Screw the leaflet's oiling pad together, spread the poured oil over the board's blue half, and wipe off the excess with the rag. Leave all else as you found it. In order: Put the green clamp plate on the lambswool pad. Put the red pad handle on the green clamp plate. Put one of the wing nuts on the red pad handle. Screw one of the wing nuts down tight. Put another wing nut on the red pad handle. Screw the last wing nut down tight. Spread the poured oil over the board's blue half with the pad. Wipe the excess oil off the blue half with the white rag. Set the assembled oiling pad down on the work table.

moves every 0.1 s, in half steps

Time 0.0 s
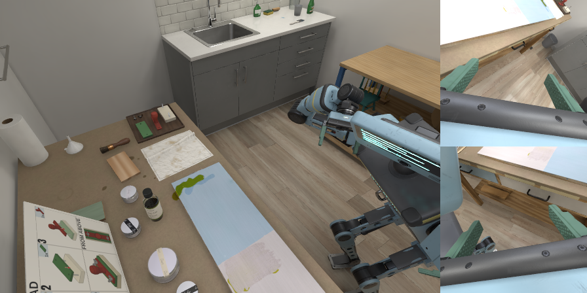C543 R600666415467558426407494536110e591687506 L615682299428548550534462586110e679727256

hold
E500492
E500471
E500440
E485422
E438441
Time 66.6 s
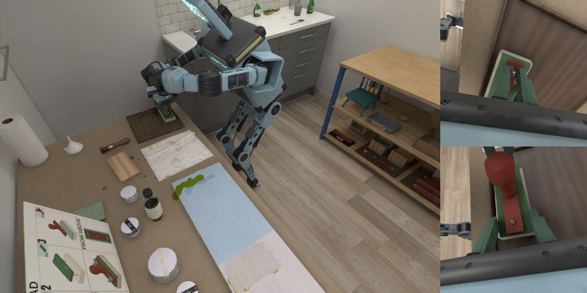C543 R409706555537565434413500451051e410695661 L420702534500600503421501439012e483636490

L502502501500542500500
L500502500500576500500
L500502500500594500500
L500502500500598500500
L500502500500598500500
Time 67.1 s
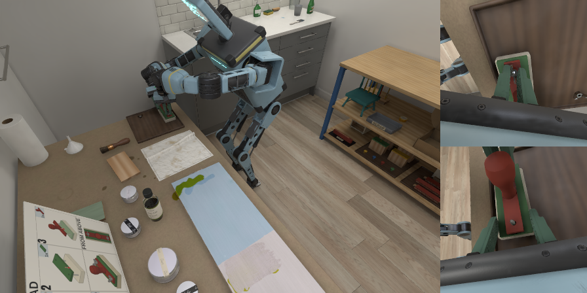C543 R409706555537565434413500451051e410695661 L420702534500600503400500491012e483638489

L500502500499598502500
L500502500499598502500
L499502502500598500500
L499502502500596500500e500504500
L499502502499596502500
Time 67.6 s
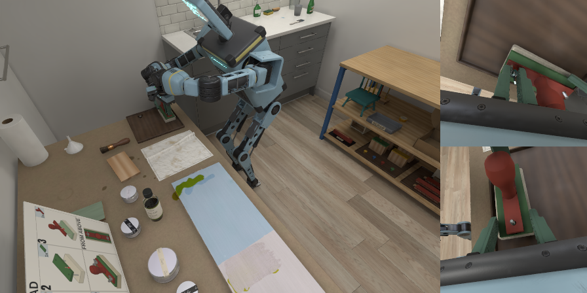C543 R409706555537565434413500451051e410695662 L420702534500600503432498573012e483641489

L499502502499596502500
L500502500500596500500
L500500500500598500500
L499500502500592500500
L499500502500558500500
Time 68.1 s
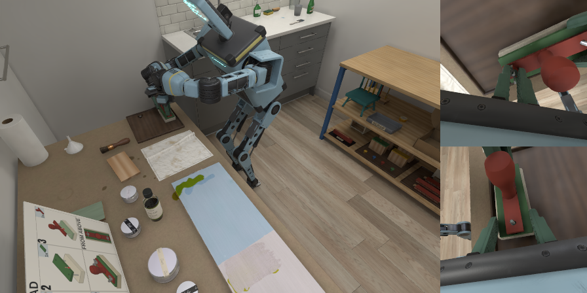C543 R409706555537565434413500451051e410695662 L420702534500600502523498597012e483643489

hold
hold
hold
L499500502500540500500
L499500502500582500500
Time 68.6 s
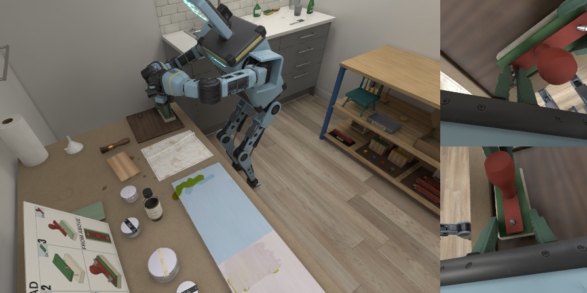C543 R409706555537565434413500451051e410695662 L420702534500600502535498593012e483643489

L499500502500596500500
L501500503500598500500
L501500503500598500500e500500500
L499500502502598501500
L499500502502598501500
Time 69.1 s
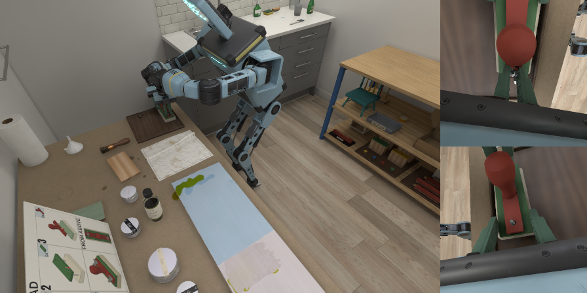C543 R409706555537565434413500452051e410695662 L420702534500600502597499523012e483644488

L499500502500598500500
L501500503500598500500
L501500503500598500500
L501500503500600500500
L501500503500594500500
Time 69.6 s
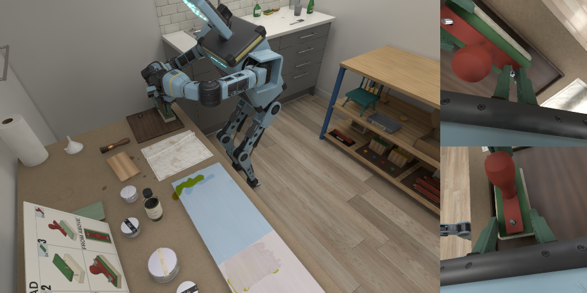C543 R409706555536565434412500452051e410695662 L420702534500600502578501438012e483646488

L501500503500558500500
L501500503500524500500
hold
hold
L501500503500538500500
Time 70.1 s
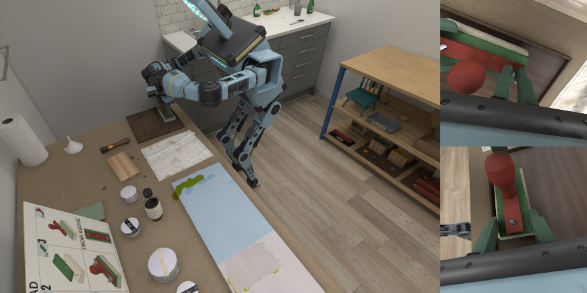C543 R409706555536565434412500452051e410695662 L420702534500600502560502420012e483647488

L501500503500572500500
L501500503500584500500e500498500
L501500503500582500500
L501500503500554500500
hold
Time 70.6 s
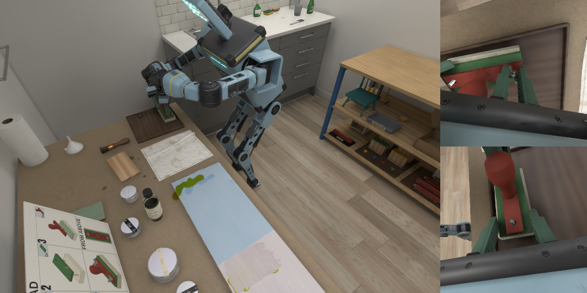C543 R409706555536565433412500453051e410695662 L420702534500600502505502400015e483647488

hold
hold
L501500503500532500500
L501500503500554500500
L501500503500542500500
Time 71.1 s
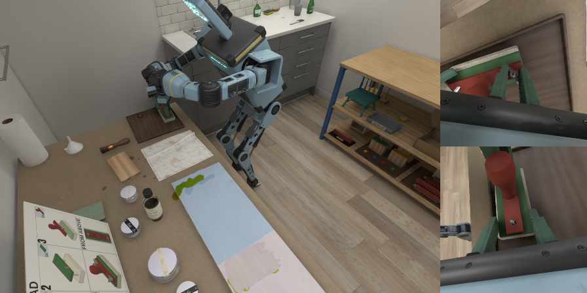C543 R409706555535565433412500453051e410695662 L420702534500600502487502401019e483647488

hold
L499498502502508501500
hold
hold
R503498499498496499515 L499498502500504500514
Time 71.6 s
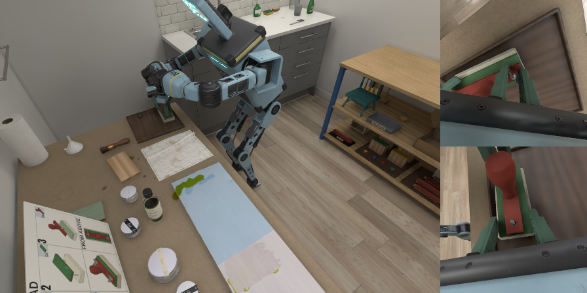C543 R409706555535565433412500453051e410695662 L420702534500600502479502402018e483647488

hold
hold
hold
R500498500 L500496500
R497476505 L500476500
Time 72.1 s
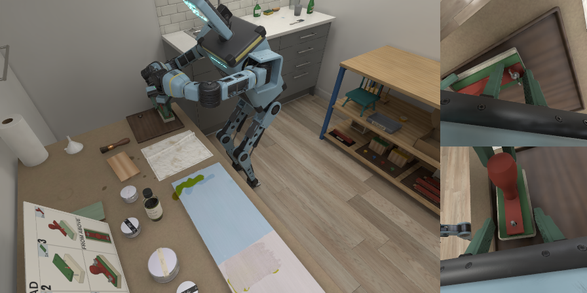C543 R409705555537565433413500452066e410695662 L420702534500600502478502403032e482647488

R494450508500502500497 L500456500502492501500
R485424504500512500500 L499466502510456502500
R480406495500524500495 L498490504518420504500e517498482
R476402489500530500500 L498500504522404504500
R473406487500534500496 L498500504524402500500
